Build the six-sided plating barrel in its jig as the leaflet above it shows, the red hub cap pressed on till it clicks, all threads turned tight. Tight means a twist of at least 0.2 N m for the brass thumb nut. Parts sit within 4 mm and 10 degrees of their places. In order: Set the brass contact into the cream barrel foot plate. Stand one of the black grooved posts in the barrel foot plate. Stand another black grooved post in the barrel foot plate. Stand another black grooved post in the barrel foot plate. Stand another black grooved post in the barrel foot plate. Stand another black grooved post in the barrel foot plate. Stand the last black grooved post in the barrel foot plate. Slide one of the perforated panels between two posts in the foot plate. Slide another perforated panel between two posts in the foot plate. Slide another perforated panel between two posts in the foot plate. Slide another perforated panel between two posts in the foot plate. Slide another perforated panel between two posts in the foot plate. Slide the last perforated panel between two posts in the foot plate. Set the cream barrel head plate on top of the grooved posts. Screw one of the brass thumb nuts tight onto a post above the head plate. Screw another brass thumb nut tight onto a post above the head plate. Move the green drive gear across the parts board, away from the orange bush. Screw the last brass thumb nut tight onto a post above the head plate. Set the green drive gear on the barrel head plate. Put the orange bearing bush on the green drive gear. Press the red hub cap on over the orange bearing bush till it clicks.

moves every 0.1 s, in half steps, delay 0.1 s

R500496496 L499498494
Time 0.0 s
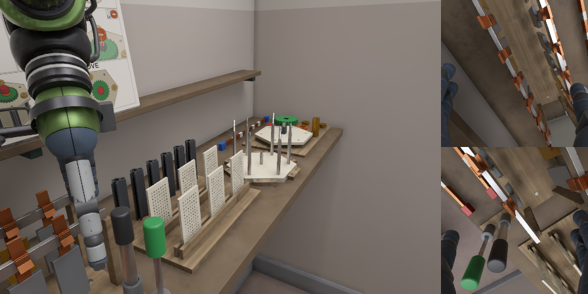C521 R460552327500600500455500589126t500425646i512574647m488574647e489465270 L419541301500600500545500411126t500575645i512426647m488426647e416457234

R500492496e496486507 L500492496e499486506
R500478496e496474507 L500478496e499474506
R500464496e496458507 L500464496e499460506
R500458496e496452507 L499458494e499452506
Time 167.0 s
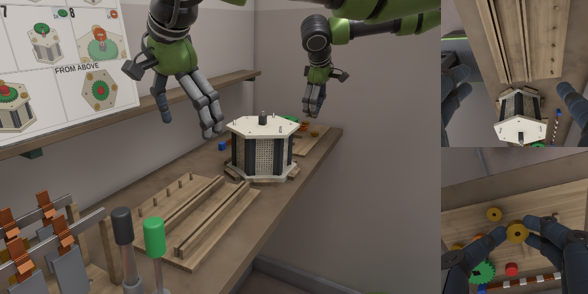C521 R570562475495600501444498417017t500484645i512518646m488518647e645485445 L485538374515598515428500570099t500559646i512442647m488443647e576485353

R432456387499378502500
R431456384499376502500
R429456383499378502500
R427456382499378502500
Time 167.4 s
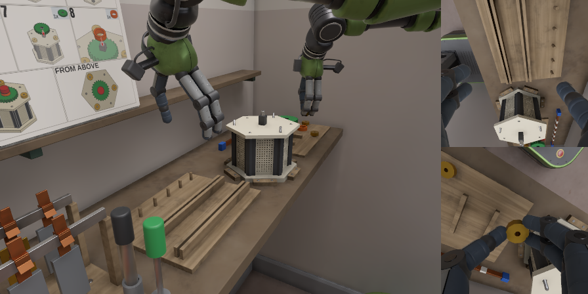C521 R556554452496600497524498403017t500484645i512518646m488518647e648486442 L485538374515598515428500570099t500559646i512442647m488443647e576485353

R426456381499380502500
R426456381499380502500
R426458381497380501500
R428470385497380501500
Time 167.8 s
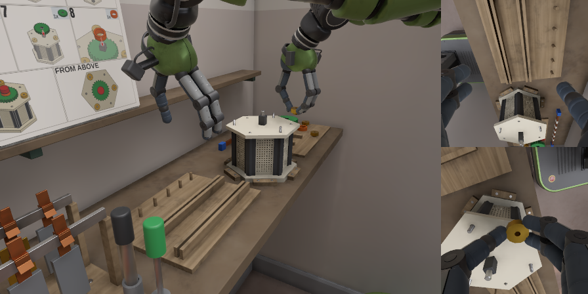C521 R545547434499600495577498436017t500484645i512518646m488518647e645485441 L485538374515598515428500570099t500559646i512442647m488443647e576485353

R433486395497386501500
R452510425497412501500
R472526459496442502500
R492526486496472502500
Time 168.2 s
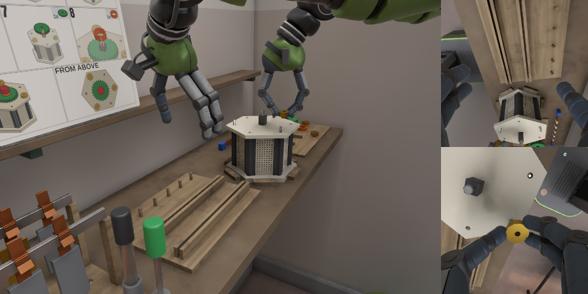C521 R534547417503600496600497497017t500484645i512518646m488518647e634483438 L485538374515598515428500570099t500559646i512442647m488443647e576485353

hold
R503504502
hold
hold
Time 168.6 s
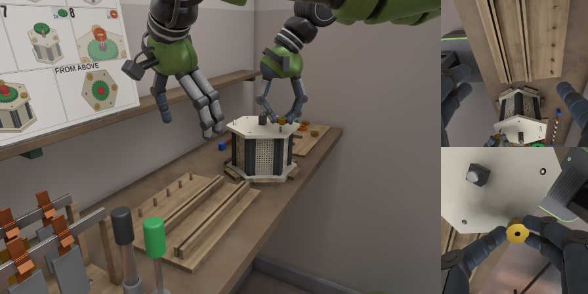C521 R534549416502600495600498502017t500484645i512518646m488518647e634483438 L486538374515598515428500570099t500559646i512442647m488443647e577485353

R500500500498500496500
R499500502497500493500
R501502503
hold
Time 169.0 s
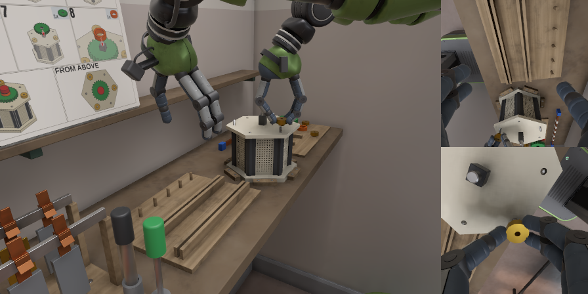C521 R533549416505600494600495502017t500484645i512518646m488518647e633483438 L485538374515598515428500570099t500559646i512442647m488443647e576485353

R503508502
R502512501
hold
hold
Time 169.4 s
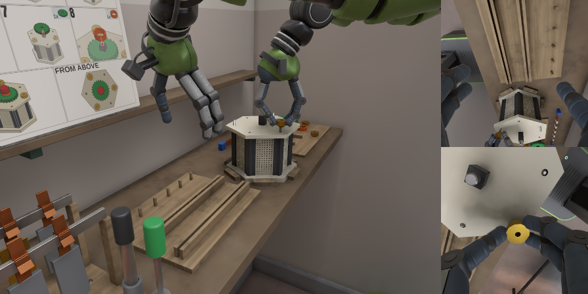C521 R533550417505600493600495502016t500485645i512518646m488518647e632483438 L486538374515598515428500570099t500559646i512442647m488443647e577485353

hold
hold
R504498500
R504492500
R504492500
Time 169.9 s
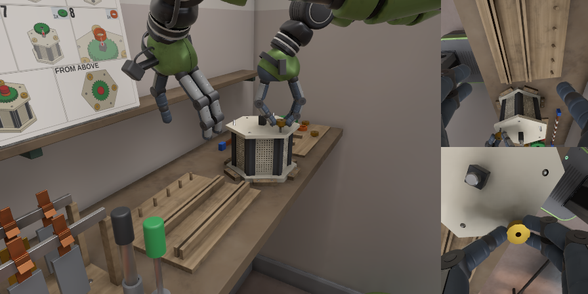C521 R533550417505600493600495502016t500485645i512518646m488519647e632483438 L485538374515598515428500570099t500559646i512442647m488443647e576485353

Rt500505499
Rt500504499i500495498m500493498
hold
Ri500496499
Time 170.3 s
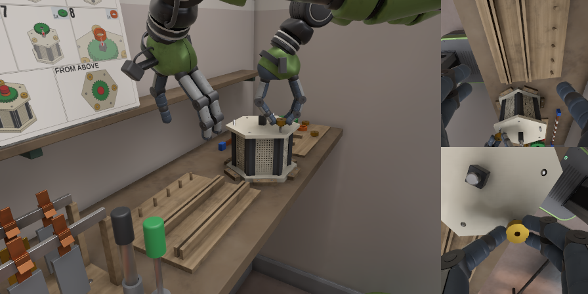C521 R533549417505600493600495502017t500483646i512517646m488518646e632483438 L485538374515598515428500570099t500559646i512442647m488443647e577485353

Rm500494498
R500496500502502501500
R498496499503502502500
R501502498
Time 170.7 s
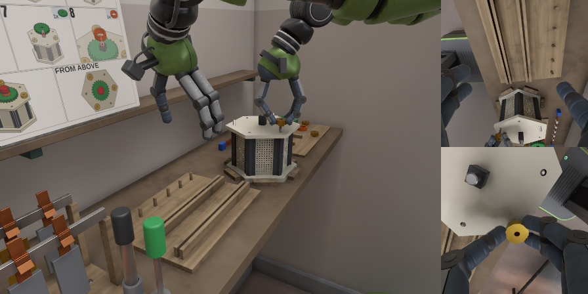C521 R533549417505600494600495501017t500483646i512517646m488518646e632483438 L485538374515598515428500570099t500559646i512442647m488443647e576485353

R503510499
R503510499
hold
hold
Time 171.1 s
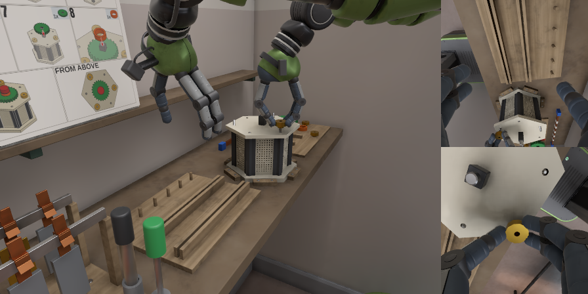C521 R533551416505600495600495501017t500483646i512517646m488518646e632483437 L485538374515598515428500570099t500559646i512442647m488443647e577485353

hold
R504506500498500503500
R504510500499500506500
R504510500
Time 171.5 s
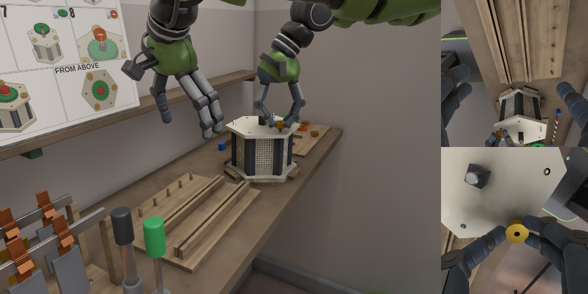C521 R533552416503600494600497501017t500483646i512517646m488518646e633483438 L485538374515598515428500570099t500559646i512442647m488443647e577485353

hold
R502502501499500502500
hold
hold
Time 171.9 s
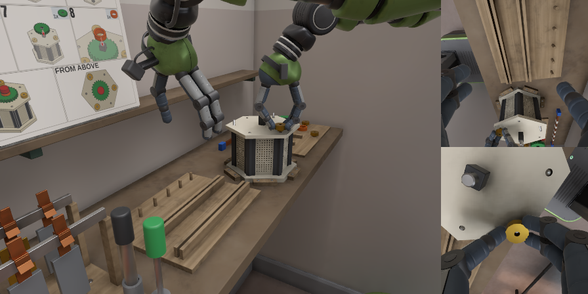C521 R533552416502600494600498501017t500483646i512517646m488518646e633483438 L486538374515598515428500570099t500559646i512442647m488443647e576485353

R503500499506510499500t500508497i500495498m500492497
R503502499513522498500t500511496i500492497m500490497
R503500499512546496500t500510496
R502500501507570497500t500509497i500494498m500491497
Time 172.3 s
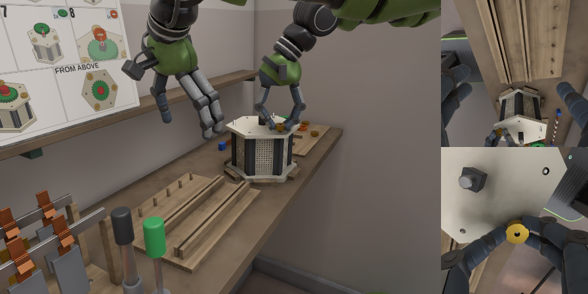C521 R533553416503600498599497489016t500484645i512517646m488518646e632483436 L485538374515598515428500570099t500559646i512442647m488443647e576485353

R503500502503598499500t500510497i500493498
R502498504502618501500t500511496i500492497m500490496
R502498504502632501500t500512496i500491497m500489497
R502498504502638501500
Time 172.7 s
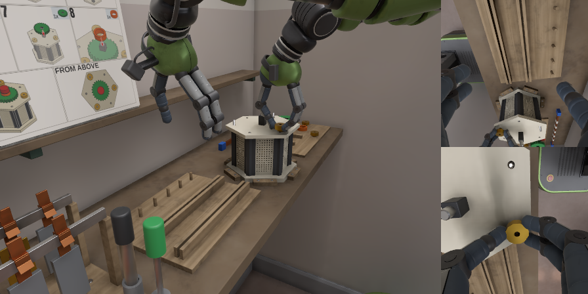C521 R533553417502600498579497439016t500484645i512517646m488517646e628481434 L485538374515598515428500570099t500559646i512442647m488443647e576485353

R505498503502638501500
R505498503501638498500
R505500503501638498500
R504498500501640498500
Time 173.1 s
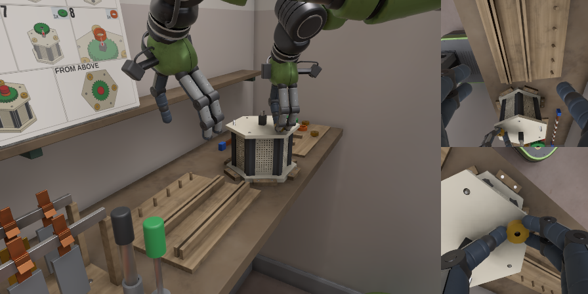C521 R534553417499600497499497400016t500484645i512517646m488518646e613474428 L485538374515598515428500570099t500559646i512442647m488443647e576485353

R504498500501640498500
R504498500499638497500
R506498499499638497500
R506498499498638499500
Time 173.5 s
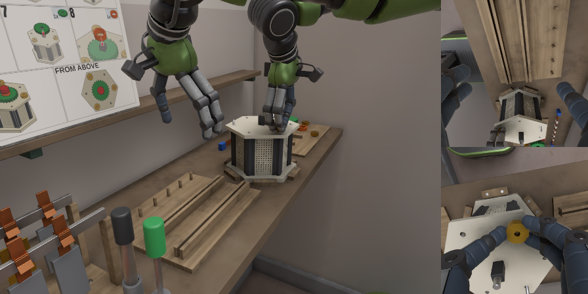C521 R534553417497600498433497426016t500484645i512517646m488517646e604468427 L485538374515598515428500570099t500559646i512442647m488443647e576485353

R506498499498640499500
R506498499498640499500
R506498499498640499500
R504498498497638498500
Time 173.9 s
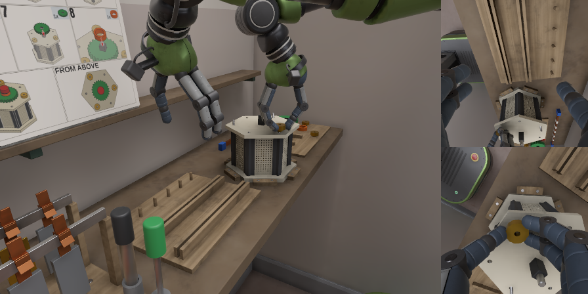C521 R534553416496600501401496510016t500484645i512517646m488517646e598465432 L485538374515598515428500570099t500559646i512442647m488443647e577485353

R503498499496638500500
R501498498496638500500
R501498498497640501500
R501498498497640501500
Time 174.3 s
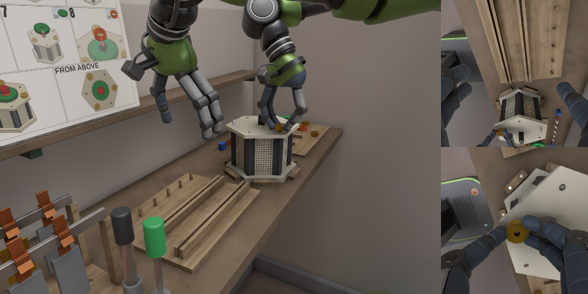C521 R534553416498600503439496579016t500484646i512517646m488517646e607472437 L485538374515598515428500570099t500559646i512442647m488443647e577485353

R501498498497640501500
R500498500497638501500
R500498500499638502500
R500498500498638503500
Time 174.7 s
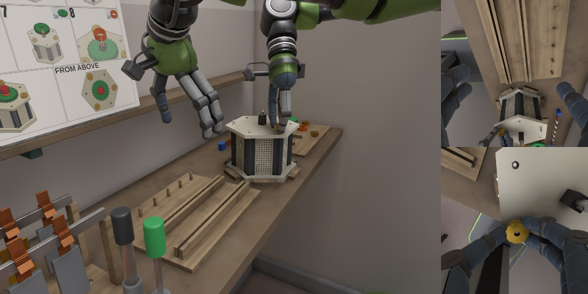C521 R533553416501600504507496600016t500484646i512517646m488517646e617477439 L485538374515598515428500570099t500559646i512442647m488443647e577485353

R502498501500636504500
R501498503498632503500
R502498501500618504500
R502500501500598504500
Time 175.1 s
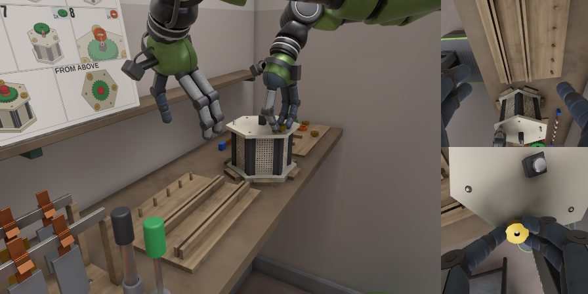C521 R533553416504600502582496557016t500484646i512516646m488517646e630482439 L485538374515598515428500570099t500559646i512442647m488443647e577485353

R502500501500564504500
hold
hold
hold
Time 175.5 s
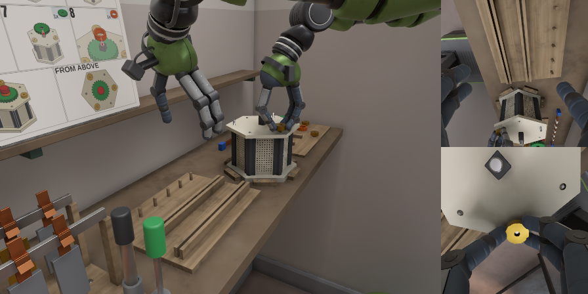C521 R533553416503600501595497532016t500484646i512517646m488517646e632483438 L485538374515598515428500570099t500559646i512442647m488443647e576485353

hold
R503498499500496500500t500509497i500493498m500491497
R504496500500488500500t500504499i500497499m500497499
R503496499500472500500t500499500i500501500m500501500
R503496499500452500500t500498500i500502500m500502500
